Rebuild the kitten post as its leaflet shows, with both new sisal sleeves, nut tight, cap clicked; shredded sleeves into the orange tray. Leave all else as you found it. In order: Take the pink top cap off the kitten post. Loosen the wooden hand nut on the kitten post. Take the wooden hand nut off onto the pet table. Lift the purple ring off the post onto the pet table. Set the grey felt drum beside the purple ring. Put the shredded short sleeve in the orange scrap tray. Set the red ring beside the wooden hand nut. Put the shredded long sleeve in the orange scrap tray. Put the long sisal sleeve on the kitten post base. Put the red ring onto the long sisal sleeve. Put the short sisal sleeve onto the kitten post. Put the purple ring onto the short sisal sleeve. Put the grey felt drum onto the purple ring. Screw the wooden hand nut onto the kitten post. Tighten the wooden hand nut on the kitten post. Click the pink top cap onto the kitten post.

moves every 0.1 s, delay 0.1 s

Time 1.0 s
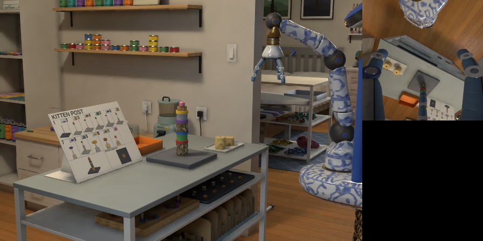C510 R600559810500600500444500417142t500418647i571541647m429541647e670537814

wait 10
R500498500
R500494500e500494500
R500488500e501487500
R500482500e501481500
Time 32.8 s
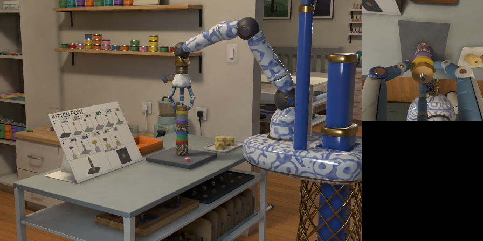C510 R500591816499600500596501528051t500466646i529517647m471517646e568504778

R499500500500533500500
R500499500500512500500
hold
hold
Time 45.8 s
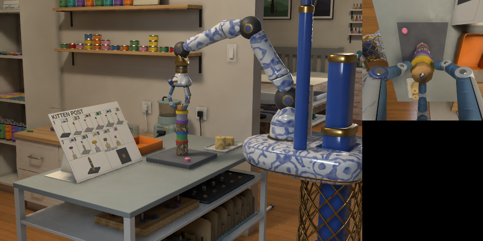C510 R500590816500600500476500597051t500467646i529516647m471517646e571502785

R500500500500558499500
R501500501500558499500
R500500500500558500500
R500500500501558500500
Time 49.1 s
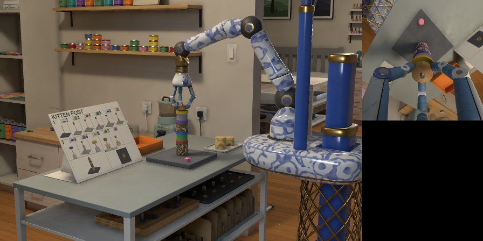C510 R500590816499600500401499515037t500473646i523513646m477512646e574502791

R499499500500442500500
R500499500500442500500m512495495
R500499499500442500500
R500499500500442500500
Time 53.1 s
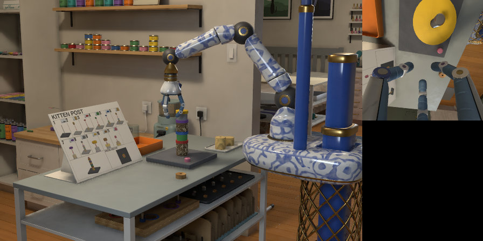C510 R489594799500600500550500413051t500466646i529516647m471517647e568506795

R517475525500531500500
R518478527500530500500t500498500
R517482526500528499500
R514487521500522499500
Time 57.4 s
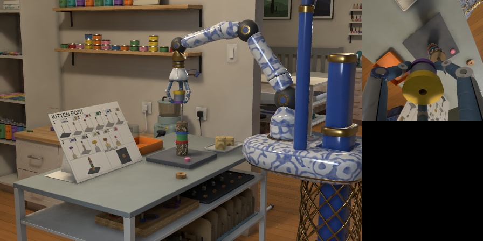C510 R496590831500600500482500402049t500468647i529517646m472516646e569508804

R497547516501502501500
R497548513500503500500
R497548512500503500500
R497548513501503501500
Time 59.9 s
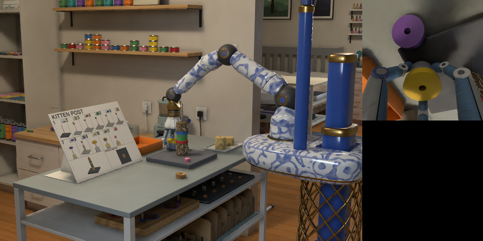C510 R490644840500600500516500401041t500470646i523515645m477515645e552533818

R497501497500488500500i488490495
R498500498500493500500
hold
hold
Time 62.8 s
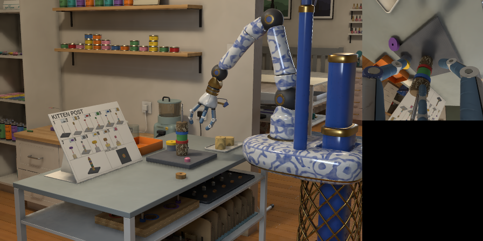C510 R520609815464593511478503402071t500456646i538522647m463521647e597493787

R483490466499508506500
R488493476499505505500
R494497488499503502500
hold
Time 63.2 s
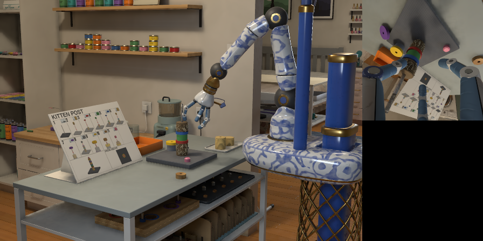C510 R513605802458589515468500405071t500456646i538522647m463521647e598493782

R499500500
hold
Rt500486500i492495500m509495500
Rt500483500i495497502m505497502
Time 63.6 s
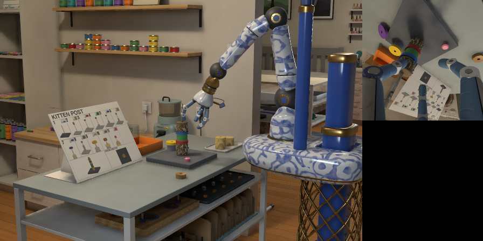C510 R513605802458590514468500405071t500456646i538522647m463521647e598493782

Rt500485500i495497502m505497502
Rt500490500i494497502m505497502
Rt500493500i493495501m507496501
Rt500493500i492495500m508495500
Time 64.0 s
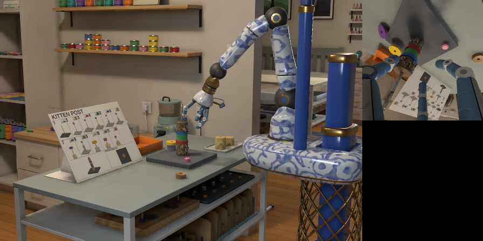C510 R513605802458590514468500405072t500438647i531518649m470517649e598493782

Rt500494500i491494499m509495499
Rt500494500i490495498m509495498
Rt500495500i490495498m509495498
Rt500495500i491495498m508495498
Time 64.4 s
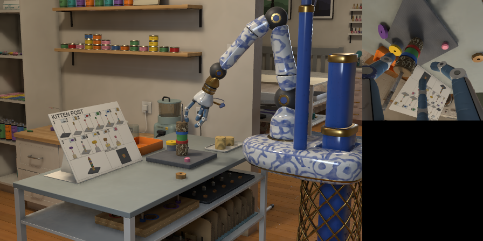C510 R513605802458590514468500405062t500430647i520512648m480512648e598493782

Rt500495500
Rt500496500
Ri499499500
R499501500t500498500m501500500
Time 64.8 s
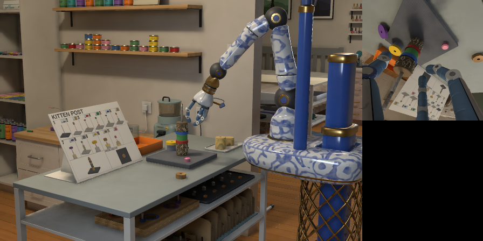C510 R513605802458590514468500405055t500424647i513508646m486508646e598493782

R493504503t500498499
R487507506t500498499
R481508507
R479508508t500499500
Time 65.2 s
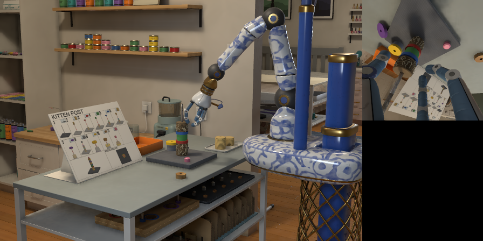C510 R509607804458590514468500405056t500422646i513508647m487508646e592494786

R478506508
R479504509
R486501510
R493500510
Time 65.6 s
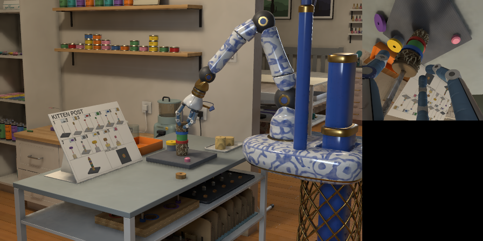C510 R501610807459590514468500405057t500422646i513508647m487508646e585497789

R498499506
R500500502
hold
hold
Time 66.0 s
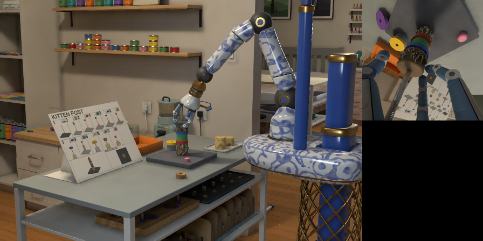C510 R499610809458590514468500405057t500422646i513508647m487508646e584497790

Rt500505501i498499500m502499500
Rt500506502
Rt500506502
Rt500507501i498499500m502499500
Rt500507501
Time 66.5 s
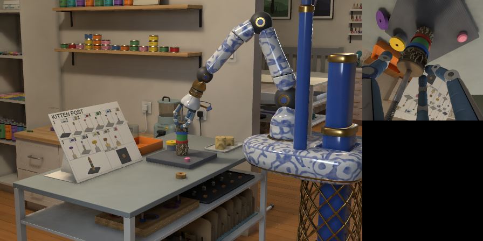C510 R499610809458590514468500405050t500428648i512507647m488507646e584497790

Rt500507501
Rt500507501i498499500m502499500
Rt500507501
Rt500507501i498499500
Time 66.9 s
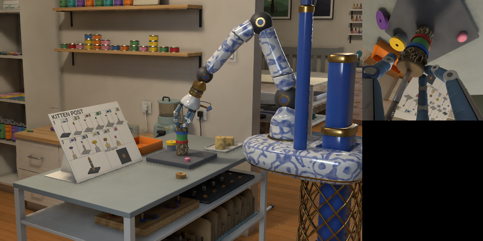C510 R499610809458590514468500405043t500435649i511506647m489506647e584497790

Rt500507501m502499500
Rt500507501
Rt500507500m501498500
R500499500t500507500m501496499
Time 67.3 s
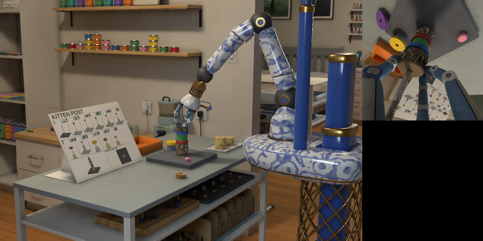C510 R499610809458590514468500405037t500443650i509506647m491507647e584497790

R500495501i499498499
R500489501
R501482501i499497498m502495498
R501475501i499496499m502496499
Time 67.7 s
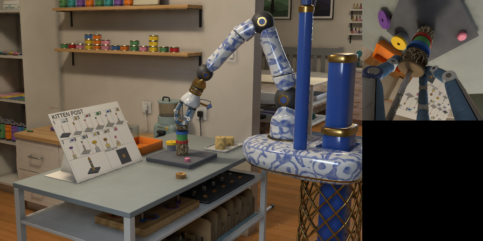C510 R499605810458590514468500405036t500444650i509506647m490507647e587496790

R500466500
R500459500
R500456500
R500455500
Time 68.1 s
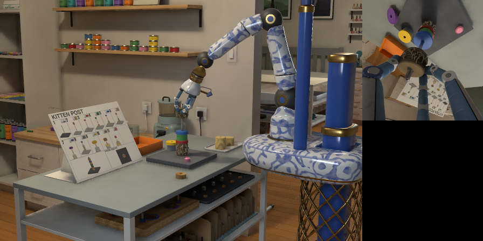C510 R499589810458590514467500405036t500444650i509505647m491507648e596494786

R500455500
R499458502
R490474511500502500500
R479493521500505500500
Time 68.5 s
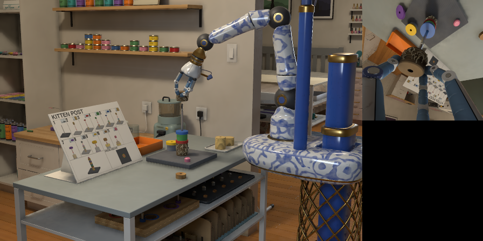C510 R498572812458589515466500406036t500443650i509505647m491507648e599493783

R472513529500506500500
R470524531500506500500
R470529531501507501500
R470531531501507501500
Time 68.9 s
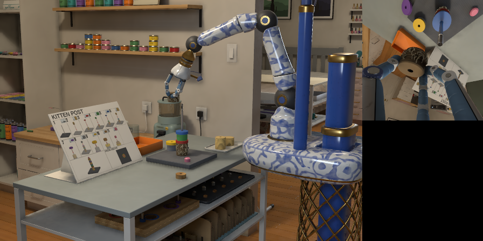C510 R485581824460590519458500409036t500443650i509505647m491507648e585498794

R471532530500507501500e463520517
R472534530500507501500e464522515
R473535528501506501500
R473535528501507501500
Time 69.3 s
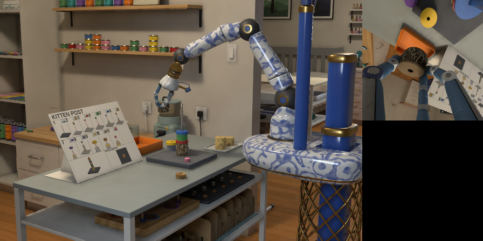C510 R473595837462590522449500414036t500443650i509505647m491507648e569507802

R474537527501507501500
R474538527501507501500
R475538526501507502500
R475538525501507502500
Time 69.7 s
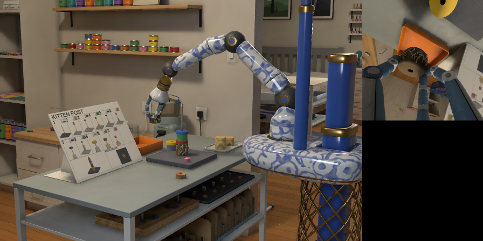C510 R462611849465590526441500420036t500443650i509505647m491507648e555522808

R477537524501506501500
R478534522500505501500
R483527518501504501500
R489518513501503501500
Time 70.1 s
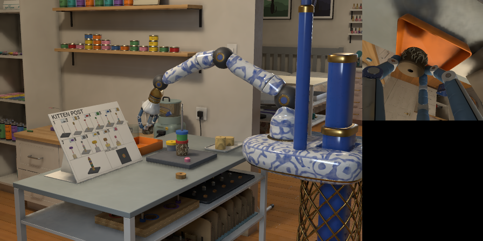C510 R453625858467590529435500424036t500443650i509505647m491507648e544539812

R495509506501502501500
hold
hold
hold
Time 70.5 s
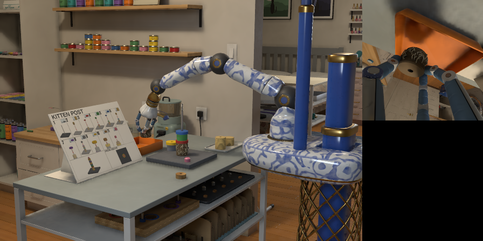C510 R452628860467589530433500425036t500443650i509505647m491507648e543542813

R496507500500503500500
R493514500500506500500
R494521499
R497524499500502501500
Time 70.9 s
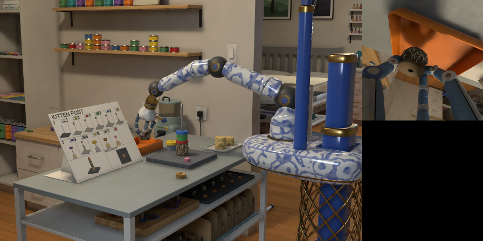C510 R450632860469590532430500429036t500443650i509505647m491507648e541546812

R499523501
R499520501
R500515500500500500500
R501510499
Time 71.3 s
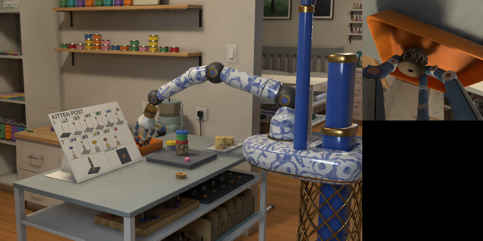C510 R449642860468589532429500430036t500443650i509505647m491507648e538553812

hold
R500501500
hold
hold
Rt500494499i502501500m498501500
